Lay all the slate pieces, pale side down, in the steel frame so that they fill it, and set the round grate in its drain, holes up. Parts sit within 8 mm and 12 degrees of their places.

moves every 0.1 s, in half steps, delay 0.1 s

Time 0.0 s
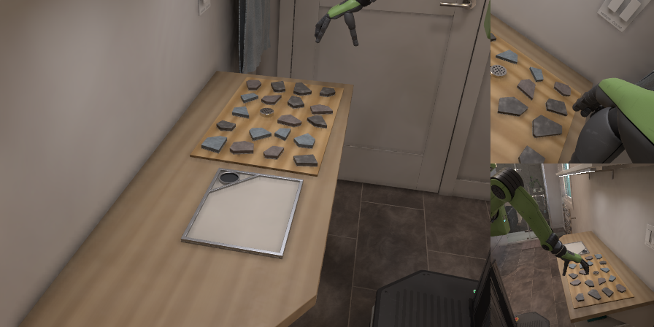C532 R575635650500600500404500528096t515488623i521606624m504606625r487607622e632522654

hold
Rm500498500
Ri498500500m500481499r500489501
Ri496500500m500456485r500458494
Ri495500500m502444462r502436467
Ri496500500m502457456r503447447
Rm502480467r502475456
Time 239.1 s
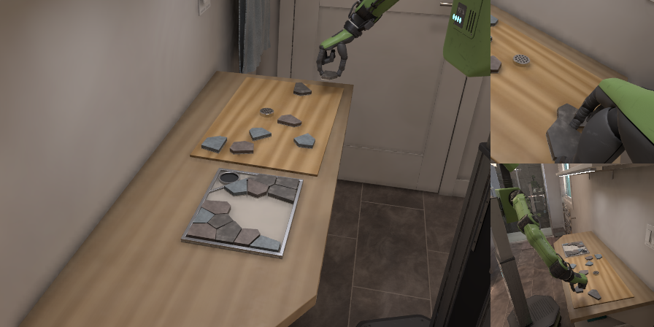C532 R572661652497598479401500513025t516518624i515573625m506545563r490543556e614573606

hold
hold
B500500501
B500500507
B500500517
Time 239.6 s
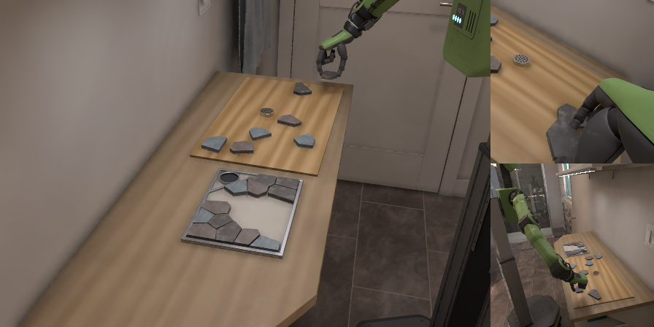C532 R572662652497598479401500513025t516518624i515573625m506545563r490543556e614573606

B500500528
R496500499 B500500539
B500500548
R497498497 B500500557
B500500565
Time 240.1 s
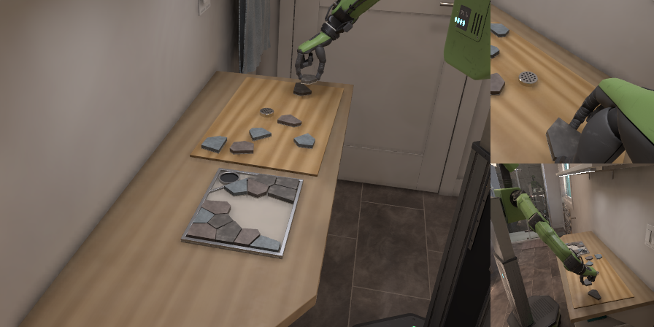C532 R551662643500598479400500500025t516518624i515573625m506545563r490543556e601573604

R497498497 B500500572
B500500577
B500500580
B500500582
B500500584
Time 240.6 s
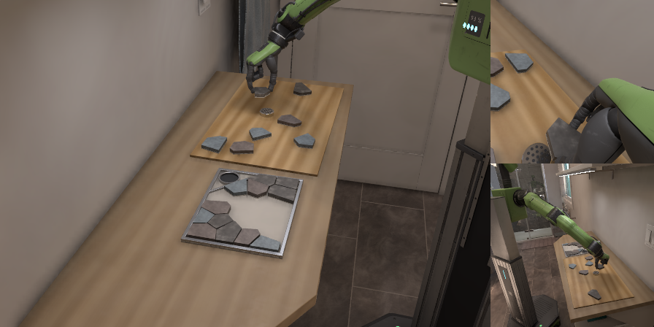C532 R511662616505598480404500473025t516518624i515573625m506545563r490543556e572573592

B500500585
B500500582
B500500578
B500500573
B500500567
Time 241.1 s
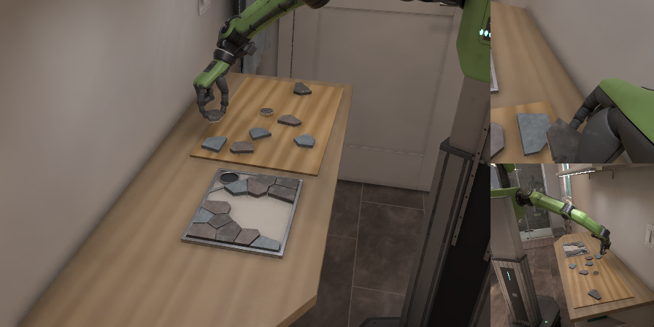C532 R479662575511598482415500447025t516519624i515573625m506545563r490543556e543573570

B500500561
R502500501 B500500552
B500500542
R503500503 B500500532
B500500522
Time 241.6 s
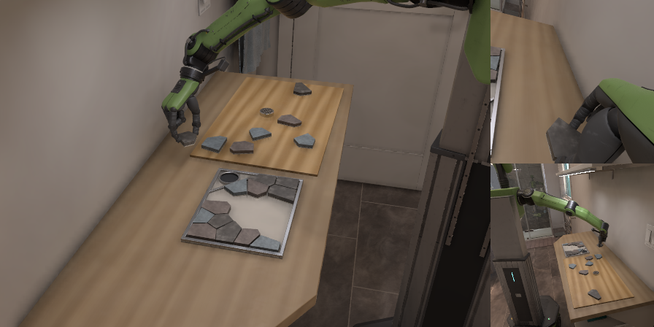C532 R464662543515598485428500431025t516519624i515573625m506545563r490543556e526573547

R502498504 B500500511
hold
hold
hold
hold
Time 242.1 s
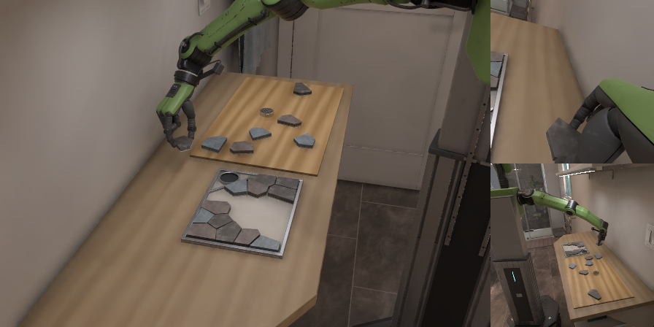C532 R463662540515598485429500429025t516519624i515573625m506545563r490543556e525573545

hold
R495508469501504498500
R486516436500508497500
R479520401501512498500
R475518381504516498500
R474514373506522502500
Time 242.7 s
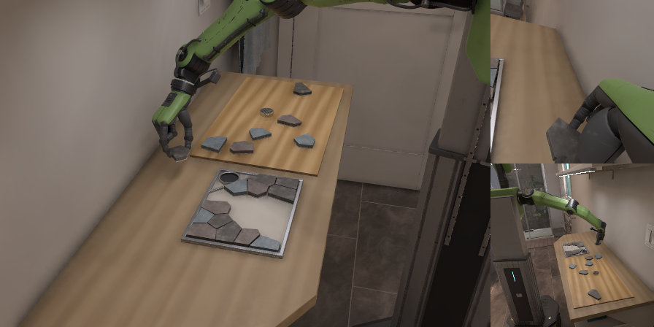C532 R461664529516598484426501433025t516518624i515573625m506545563r490543556e523571544

R479508380506528505500
R486504393506534508500
R491500408505538512500
R500498426504540514500
R512496439501540514500
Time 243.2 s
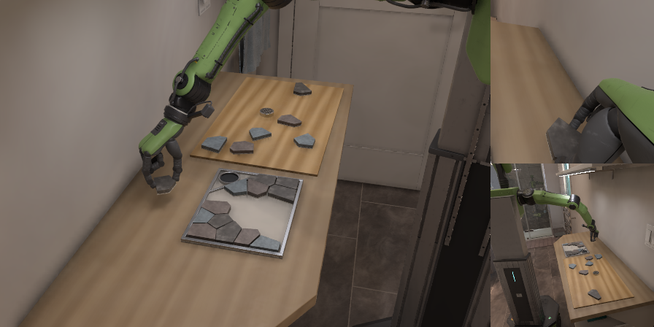C532 R456667499507599487411500454025t516519624i515573625m506545563r490543556e517565538

R527496452498542514500
R542498463497544513500
R560498472494546510500
R575498477492548509500
R589498479490548505500
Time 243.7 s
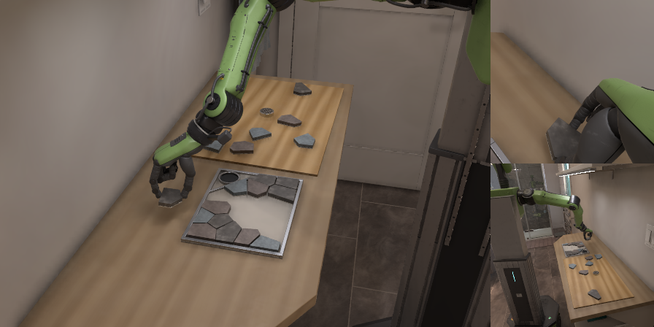C532 R464666487491599485401490491025t516518624i515573625m506545563r490543556e518567539

R601498481490550502500
R606496483491554498500
R606492483490558494500
R605486485491560492500
R598484486493560489500
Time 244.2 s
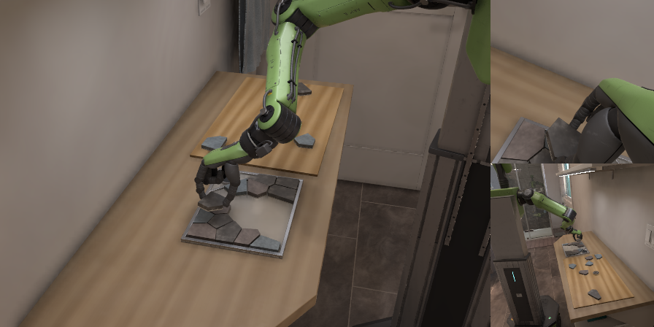C532 R489665482483597483408491538025t516518624i515573625m506545563r490543556e534588546

R586484489495552488500
R566488490496542489500
R538494496500524494500
hold
hold
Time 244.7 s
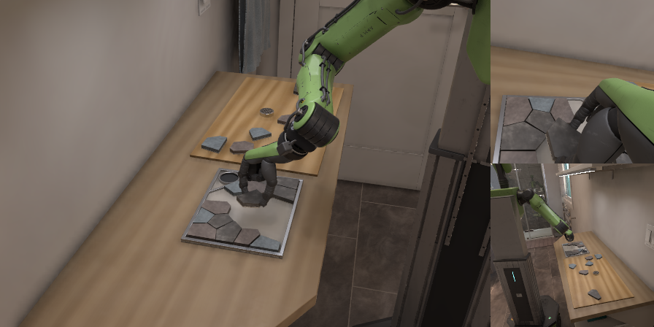C532 R508661479484598485431500572025t516518624i515573625m506545563r490543556e548607540

R500500500500500500500
hold
R500498497
R497500497
R497500497
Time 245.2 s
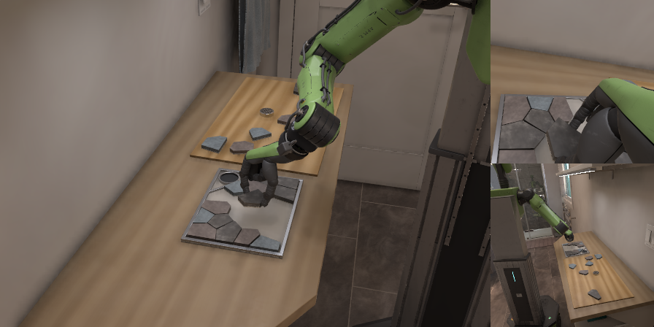C532 R509661479485598485431500572025t516518624i515573625m506545563r490543556e548607540

hold
hold
hold
R500504500
R500516500e500518500
R500534500e500536500
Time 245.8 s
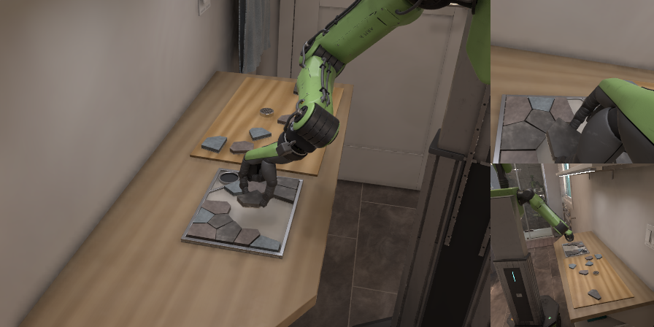C532 R508661479485598485431500572025t516518624i515573625m506545563r490543556e548608540

R500548500e501548498
R501554498e503550500
R501552498e503550500
R503544500e500546500
R501528498e497534500
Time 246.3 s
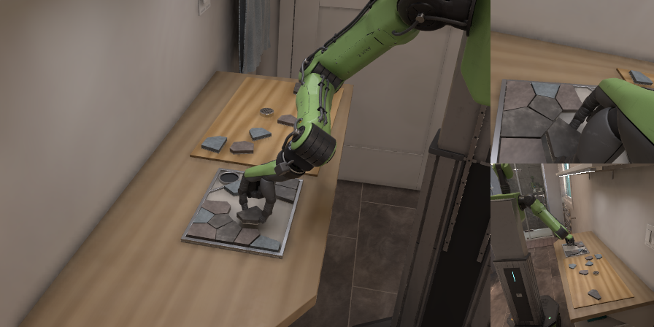C532 R508673479485598485431500572025t516518624i515573625m506545563r490543556e548619540

hold
hold
hold
R502500501
hold
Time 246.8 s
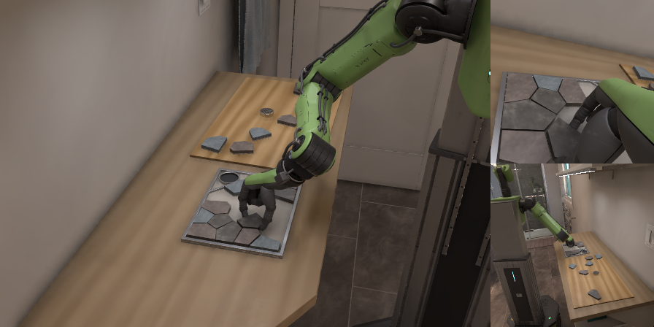C532 R508677479485598485431500572025t516518624i515573625m506545563r490543556e548623539

R500500500
R501498496
R500498494
R501500496
Rt501511498i501490498
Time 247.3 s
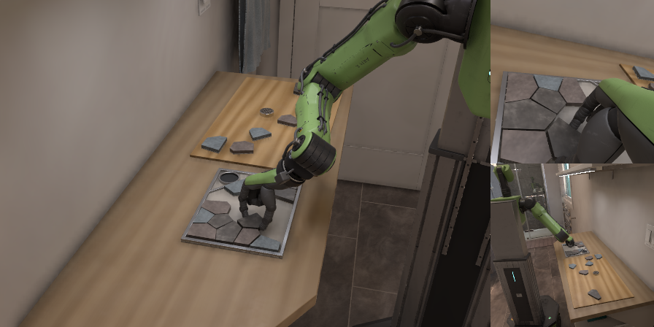C532 R508677478485598485431500572025t516518624i515573625m506545563r490543556e548624539

R500500500500500500500t500502500i500498500
R500500500t500499500i500501500
Rt500497500i500502500
Rt500497500i500503500
Rt500495500i500505500m500500502r500499502
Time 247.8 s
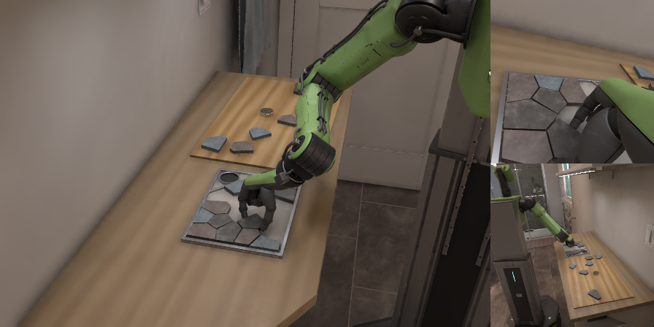C532 R508677478485598485431500572029t515516624i515575625m506545563r490543556e548624539

Rt500497500i500505500m500499505r500499505
Rm500500506r500497506
Rm500500506r500498506
Rm500500505r500499505
Rm500499504r500500504
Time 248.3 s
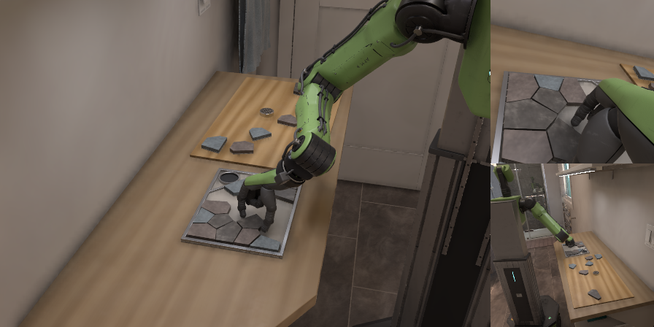C532 R508677478485598485431500572035t515513624i515580625m506545569r490540562e548624539

Rm500499503
hold
Rt500501500
hold
R500498500
R500488500e500488500
R500472500e500472500
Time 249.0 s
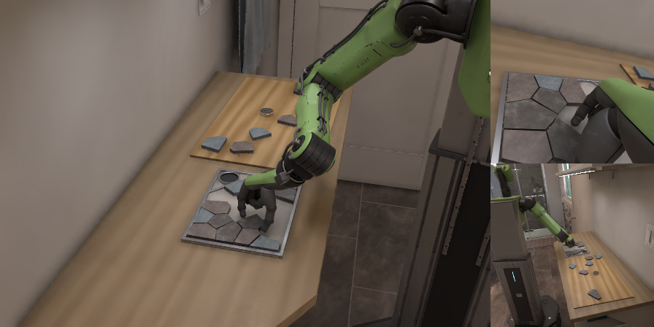C532 R508677478485598485431500572034t515513624i515580625m506544574r490540566e548624539

R500456500e500458500
R500444500e497452500
R500442500e497450500
R500446500e497452500
R499452502e500454500
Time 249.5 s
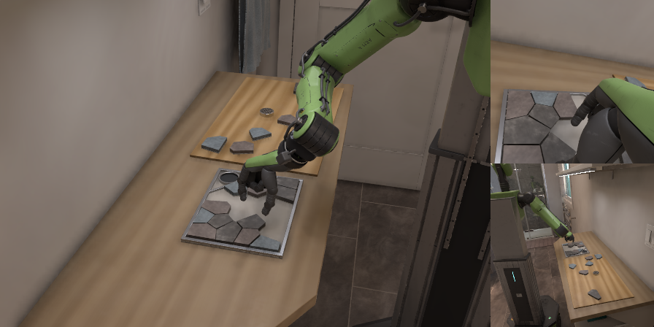C532 R508664478484598486431500572034t515513624i515580625m506544574r490540566e547613539

R499454502e500454500
R500454500e500454500
R502458501e503454500
R500470500e504464501
hold
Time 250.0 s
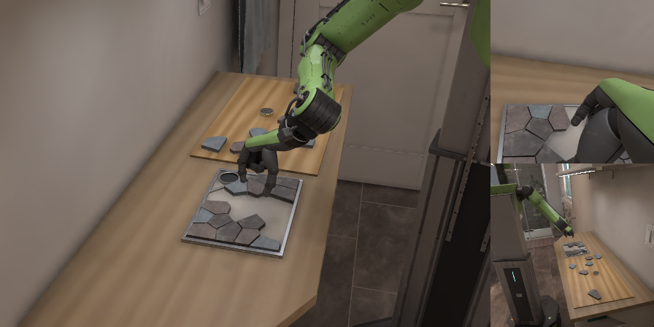C532 R508652478485598485431500572034t515513624i515580625m506544574r490540566e548601539

R500498500
hold
hold
hold
B500500497
B500500490
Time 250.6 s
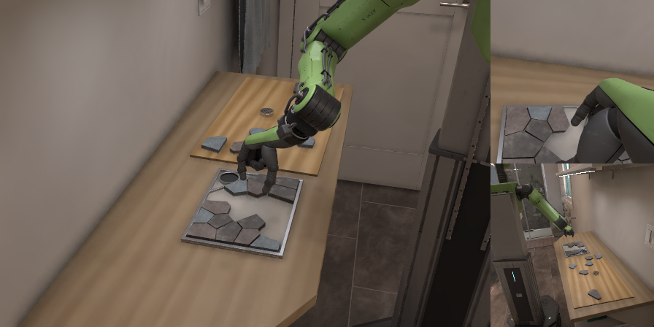C532 R508652478485598485431500572034t515513624i515580625m506544574r490540566e548599539

B500500478
B500500466
R500500503 B500500455
B500500445
B500500437
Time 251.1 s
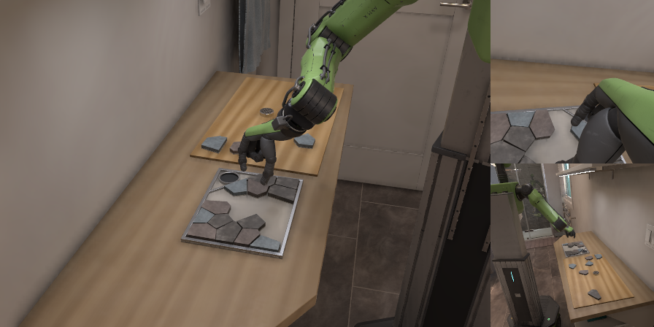C532 R508652489484598487438500578034t515513624i515580625m506544574r490540566e553599546

R502500501 B500500431
B500500425
B500500420
B500500418
B500500417
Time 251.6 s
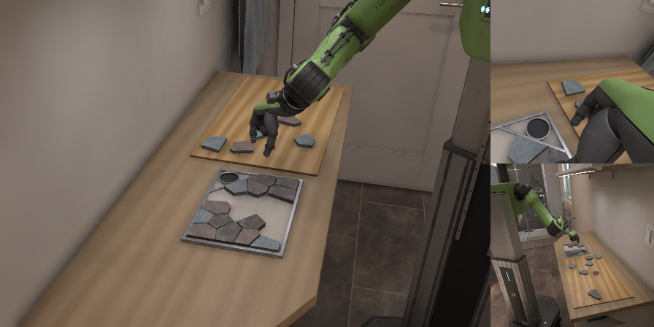C532 R513652520481598491459500591034t515513624i515580625m506544574r490540566e571599564

B500500417
B500500418
B500500422
B500500428
B500500435
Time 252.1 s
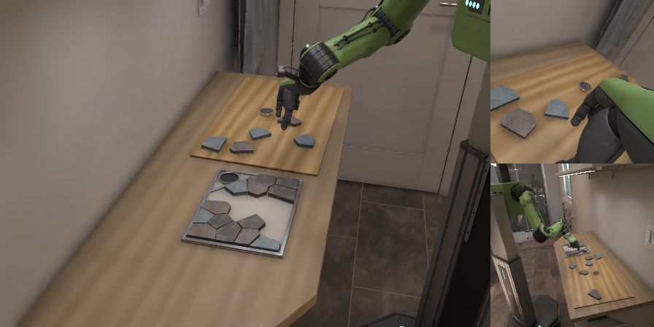C532 R528652553479598497488500599034t515513624i515580625m506544574r490540566e596599579

B500500443
B500500452
B500500462
R498498499 B500500473
B500500484
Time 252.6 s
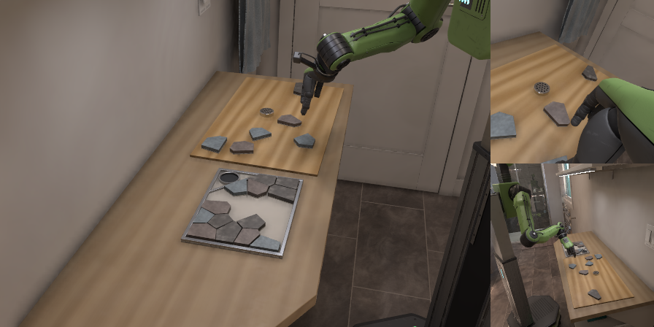C532 R543652572479598501507500600034t515513624i515580625m506544574r490540566e615599584

R497498497
hold
hold
hold
hold
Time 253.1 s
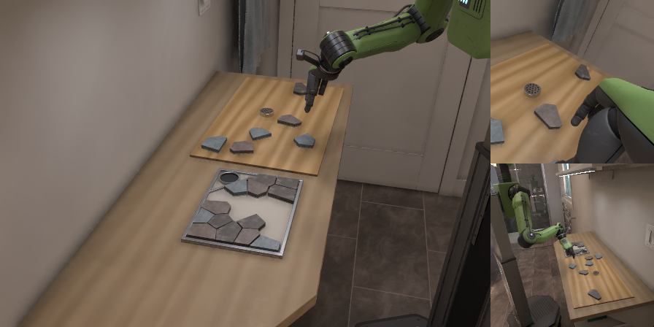C532 R546652574479598502510500600034t515513624i515580625m506544574r490540566e618599584

R495508512501484498500t500493500i500507500
R488518524504466495500t500486500i500514500
R483528535506450492500i500513500
R481534541508442491500
R481536544508436491500
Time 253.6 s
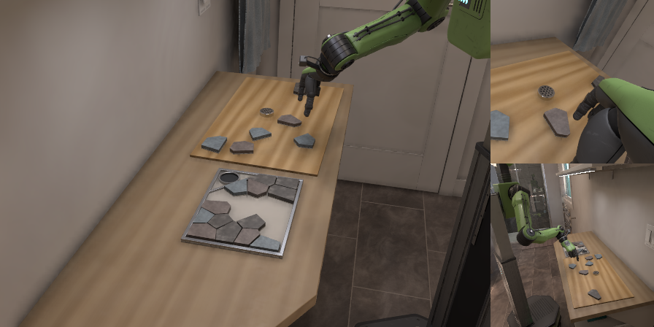C532 R543656580483598500484497599053t515501624i515593625m506544574r490540566e618593589

R481534544508434491500
R481528544506436490500
R482526543506436490500
R484522544506434490500
R486520544506436490500
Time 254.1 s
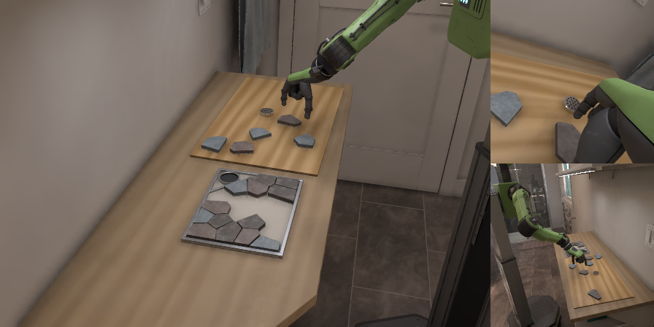C532 R539664591493600499432496573055t515499624i515594625m506544574r490540566e615577600

R490514536505446491500
R492508528502458494500
R495502515500476497500
hold
hold
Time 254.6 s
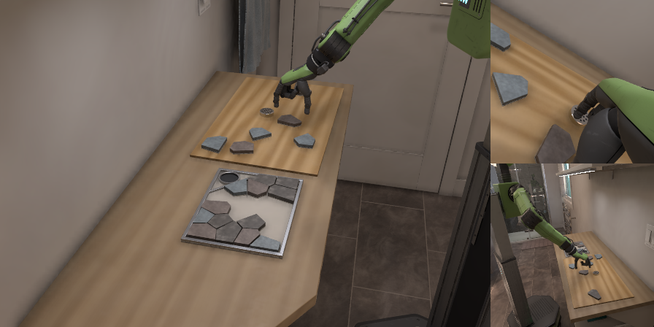C532 R537667599499600500409499542055t515499624i515594625m506544574r490540566e608566605

hold
R498506499e501508498
R498518499e501522498
R500534500e501536498
R500542500e500542500
R500538500e497538500
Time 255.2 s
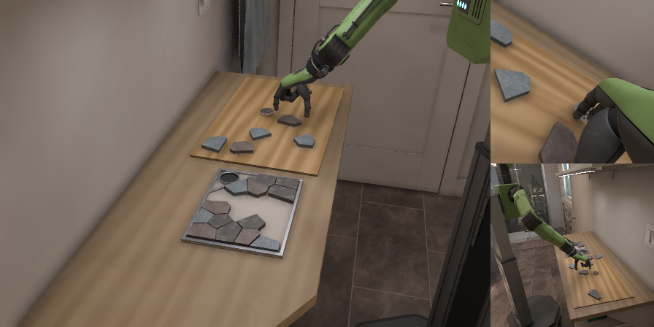C532 R537671599499600500410499543055t515499624i515594625m506544574r490540566e609570604

R498524499e497524500
Re499510502
hold
hold
hold
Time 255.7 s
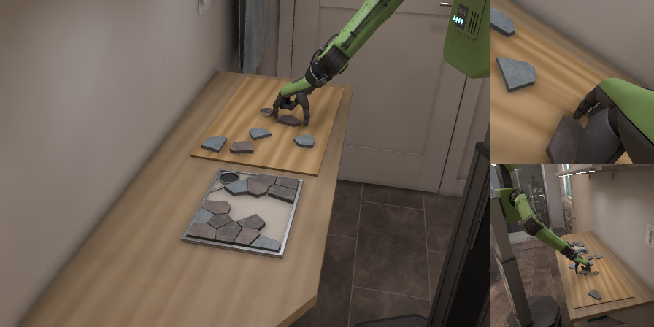C532 R537676598499600500410499543055t515499624i515594625m506544574r490540566e609575605

hold
Rt500505500i500495500
R500500500
Rt500505500i500495500
Rt500505500i500495500
Rt500505500i500495500
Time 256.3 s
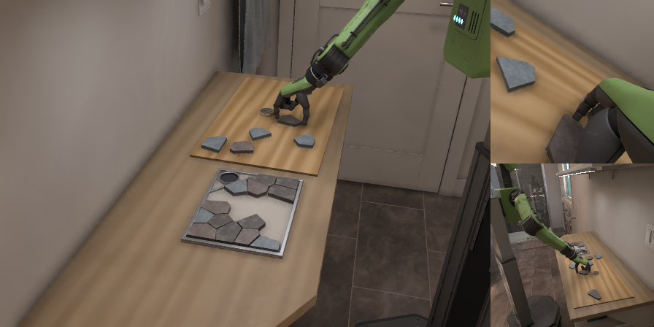C532 R537676599499600500410499543046t515505624i515588625m506544574r490540566e609575605

Rt500505500i500495500
Rt500503500i500497500
Rt500510500i501490500m500500498r500501498
Rt500517499i501484499m500500497r500500497
Rt501518499i501482499m500500497
Rt501519499i501481499m500500497r500500497
Rm500500497r500500497
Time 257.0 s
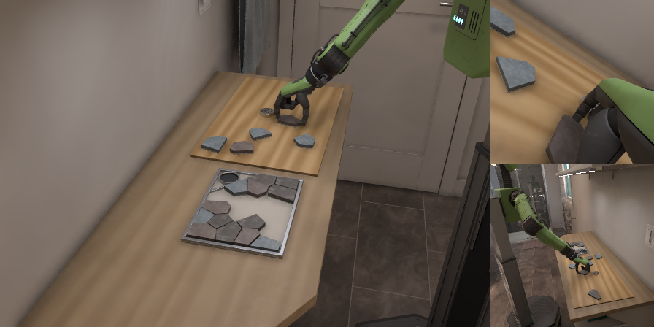C532 R537676599499600500410499543043t515507624i515586625m506544571r490540563e609575605

Rt501519499m500500497
Rm500500497r500501497
hold
R500494500501500498500m500500497r500501497
R499484502501500496500
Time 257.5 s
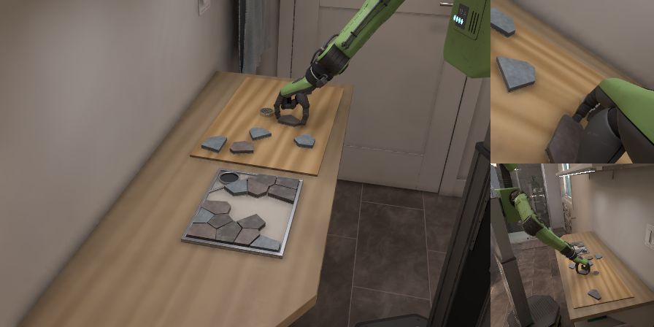C532 R537676599499600500410499543043t515507624i515586625m506544567r490541559e609575605

R498472499504500493500m500500497r500501498
R497460497512502489500
R495460485512500489500
R491474464505492494500m500501499r500501499
R491484443498484499500
